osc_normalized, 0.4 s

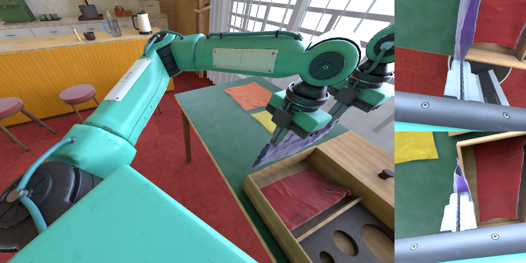R 627 -114 241, 1 -1 -100, -55 -84 0, 2. L 448 4 239, 0 0 -100, -54 -84 0, 2. Base. Camera 123 44 533, 58 39 -72, 55 -83 0

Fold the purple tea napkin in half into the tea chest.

[-0.059, -0.093, -0.023, 0.002, 0.001, 0.014, 1.00, -0.057, -0.097, -0.018, 0.000, 0.000, 0.000, 1.00, 0.000, 0.000, 0.000]
